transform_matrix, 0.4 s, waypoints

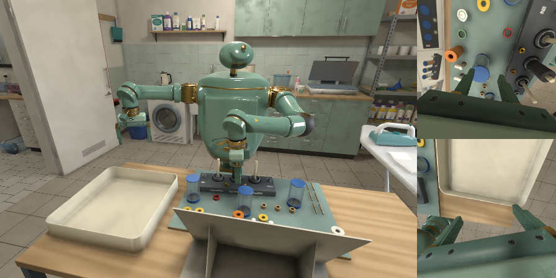R 424 -385 1092, 1 -1 -100, 41 -91 1, 110. L 516 81 1032, -1 10 -100, -100 -3 1, 52. Base. Camera 1211 116 1479, -90 -19 -40, -21 98 0
right matrix: 0.911 0.412 0.012 0.424 0.412 -0.911 -0.005 -0.385 0.009 0.010 -1.000 1.092; gripper: 0.110
left matrix: 0.032 -0.999 -0.010 0.516 -0.995 -0.033 0.098 0.081 -0.098 0.007 -0.995 1.032; gripper: 0.052
base: 0.000 0.000 0.000

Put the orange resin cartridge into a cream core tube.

right matrix: 0.911 0.412 0.012 0.424 0.412 -0.911 -0.004 -0.385 0.009 0.009 -1.000 1.092
left matrix: -0.548 -0.830 0.100 0.609 -0.820 0.557 0.134 0.092 -0.167 -0.009 -0.986 1.007
